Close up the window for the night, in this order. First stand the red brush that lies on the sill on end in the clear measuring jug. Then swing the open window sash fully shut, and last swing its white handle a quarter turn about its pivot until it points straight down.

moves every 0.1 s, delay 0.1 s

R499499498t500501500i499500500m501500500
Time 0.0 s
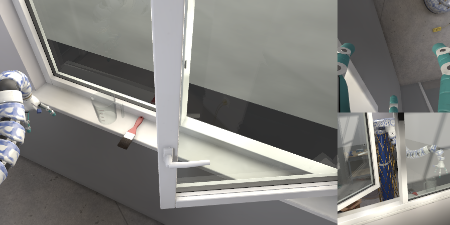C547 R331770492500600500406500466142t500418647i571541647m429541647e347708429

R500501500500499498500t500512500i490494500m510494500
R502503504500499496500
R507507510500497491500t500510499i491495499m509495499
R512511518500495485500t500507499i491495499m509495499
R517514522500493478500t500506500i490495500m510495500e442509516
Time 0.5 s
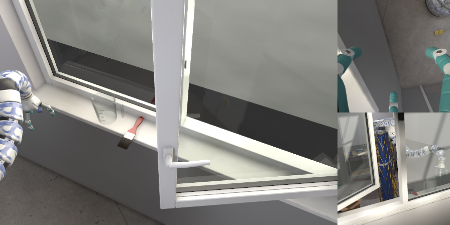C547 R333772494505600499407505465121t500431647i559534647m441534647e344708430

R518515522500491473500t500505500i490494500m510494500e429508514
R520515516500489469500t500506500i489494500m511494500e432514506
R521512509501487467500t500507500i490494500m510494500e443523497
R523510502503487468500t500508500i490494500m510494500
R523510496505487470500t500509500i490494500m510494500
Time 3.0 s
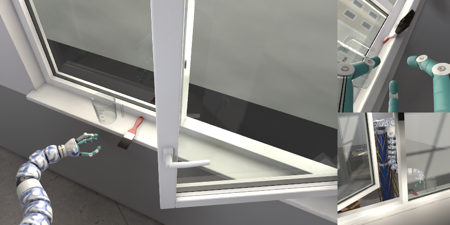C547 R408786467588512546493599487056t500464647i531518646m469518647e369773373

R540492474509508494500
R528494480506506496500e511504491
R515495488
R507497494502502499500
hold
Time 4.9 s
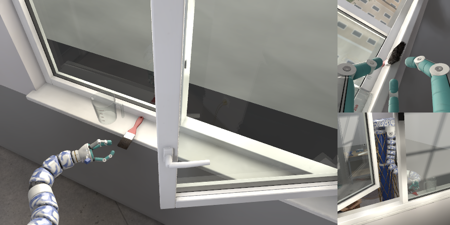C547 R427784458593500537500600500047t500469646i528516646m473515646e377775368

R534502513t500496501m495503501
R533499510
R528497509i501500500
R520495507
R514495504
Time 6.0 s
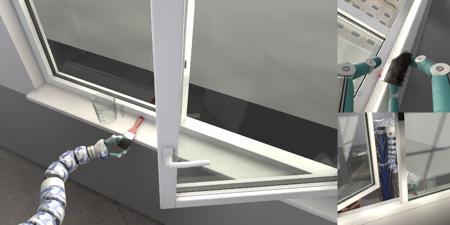C547 R444785465593500537500600500052t500466647i529517647m471517646e383772373

Rt500520498
Rt500522496m508495500
Rt500524492
Rt500522491i498498500
Rt500522490i497496499m503495499
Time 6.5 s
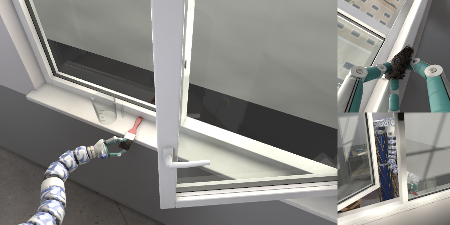C547 R444785465593500537500600500025t500489645i521514647m479514647e383772373

Rt500523488i496490498m504488498
Rt500523487i496483496m505480496
Rt500523485i494478493m508476493
Ri492476492m511475491
Rt500523485i490476491m512475491
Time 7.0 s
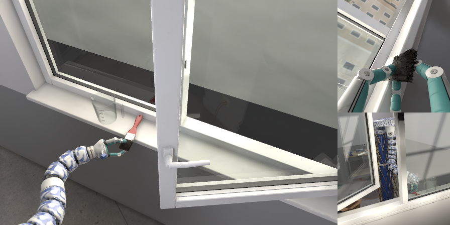C547 R444785465593500537500600500024t500496645i520519648m479519648e383772373

hold
hold
hold
R498497497
R497492495
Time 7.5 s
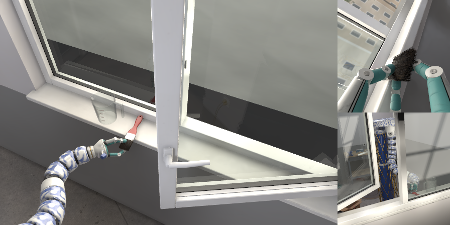C547 R444784465593500537500600500023t500495646i520517648m480518648e383772373

R496484491
R495477489
R495474489
R497477489
R498484493
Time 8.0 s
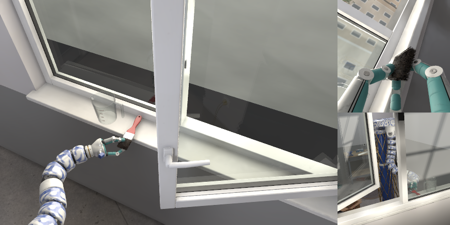C547 R442779462593500537500600500023t500494646i520516647m480518648e386769370

hold
hold
hold
hold
R498497500502501501500
R497494501505502503500
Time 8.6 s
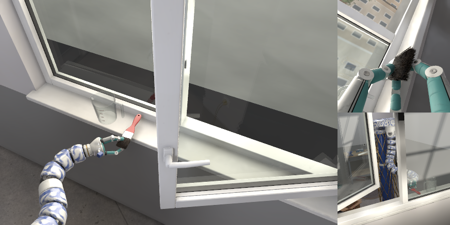C547 R442775461593500537500600500023t500494646i520516647m480518648e387768369

R495489504511504507500
R494484506517506511500e484499518
R492478509523508515500
R491474510527510517500
R489471512530510518500
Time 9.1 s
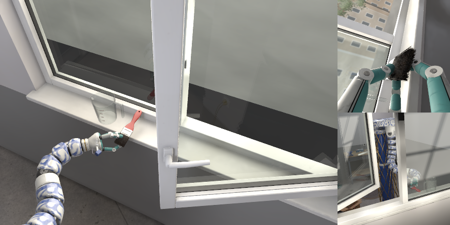C547 R440770463595506531487597520023t500494646i520516647m480518648e383767374

R489472512530510519500
R489471513531510519500
R490472513531510520500
R491472512531510520500
R491471513531510520500
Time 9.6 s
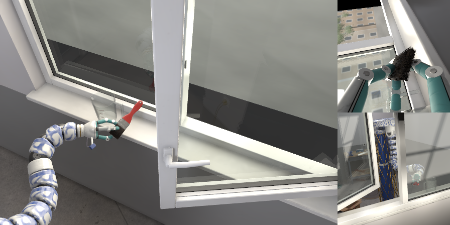C547 R436760468595521523469574559023t500494646i520516647m480518648e375762386

R491472513531510519500
R491472513531510519500
R491472513531510519500e483482529
R492473513530510519500
R492472513530510519500e481481528
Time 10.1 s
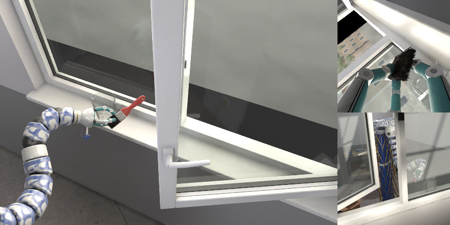C547 R433751473591536522464537586023t500494646i520516647m480517648e368755398

R492471514530511519500e476480529
R491473513530511519500e476478528
R491473514530511519500e480476526
R491471514530511518500e485474524
R492472514529511519500e488474522
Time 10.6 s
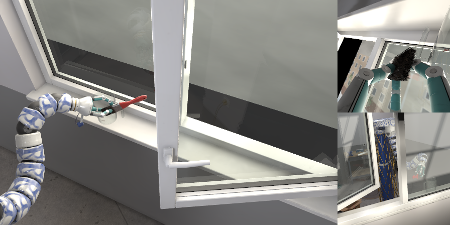C547 R429740480582550528476485596023t500494646i520516647m480517648e360746409

R492473513528512519500
R491472514528512520500
R490471514528512520500
R490471513528512520500
R490471513527513520500
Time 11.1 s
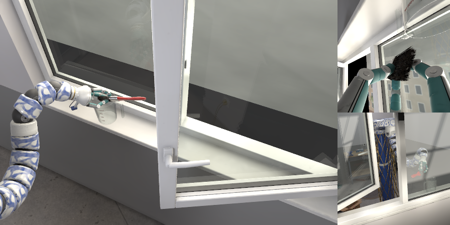C547 R425730487572559537502446584023t500494646i520516647m480517648e355735418

R490471513527513521500
R490470514526513521500
R490470513525513522500
R489470513525514523500
R489470512524514523500
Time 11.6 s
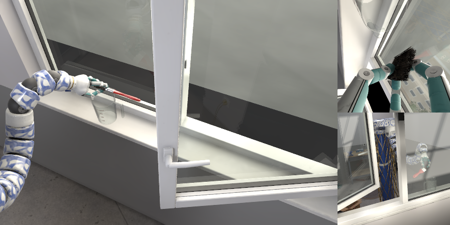C547 R422720493562563546531426560023t500494646i520516647m480517648e351723424

R488469512524515524500
R488469512524515525500
R487470512523515526500
R487473511522515527500
R488475510521515527500
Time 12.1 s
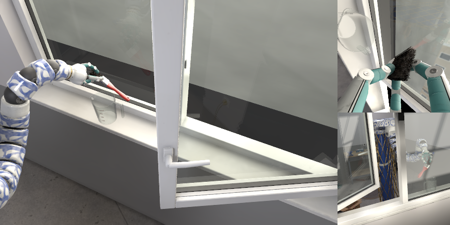C547 R417708499549566557569431521023t500494646i520516647m480517648e349710428

R488477509519515528500
R488481508518515528500
R488486507516514529500
R489492505515513527500e501481495
R490496504512511525500
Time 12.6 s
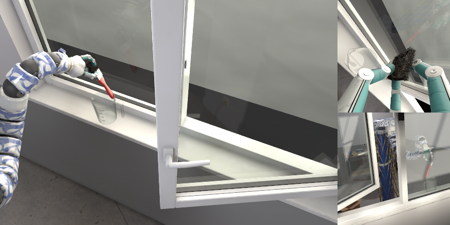C547 R411700504535568565592462490023t500494646i520516647m480517648e349699429

R492498502509508519500
R494499500506505513500e500491495
R496498499504503507500
hold
hold
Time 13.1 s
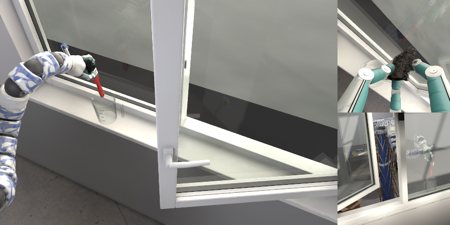C547 R409700505527567569596484478023t500494646i520516647m480517648e348694427

R499498498
R500498498500500500500
hold
R500500499500501501500
R500502500500502502500
R501509501501503502500
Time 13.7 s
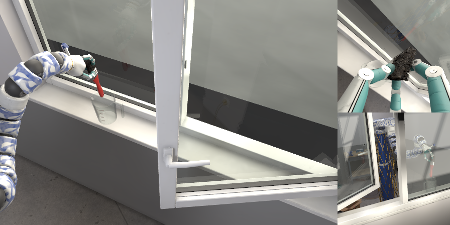C547 R409700505527567569596485477023t500494646i520516647m480517648e348694427

R501518501501504503500
R499530501
R496539501
R494546501500501501500
R492550500
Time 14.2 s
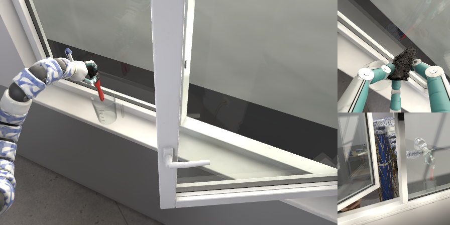C547 R409710507527568568596489473023t500494646i520516647m480517648e348700425

R492550500
R492548500
R492545499e492527487
R494537499e493522490
R495528499e495517493
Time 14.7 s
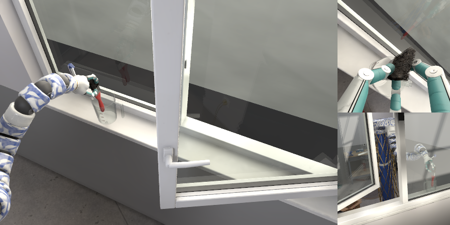C547 R406730507527568568596489473023t500494646i520516647m480517648e345713420

R496523499e497514494
R497518499e498511495
R498512499
R498506499
hold
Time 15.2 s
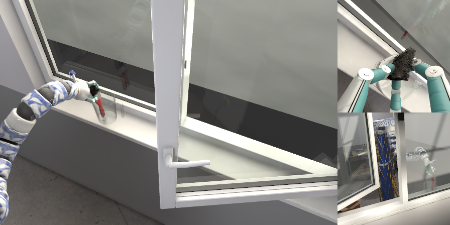C547 R405739508527568568596489473023t500494646i520516647m480517648e343718417

R499499498
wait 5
R499498498
hold
hold
Rt500495498i499491498m501489497
Rt500489498i498487497m501484495
Rt500489497i498484496m500482494
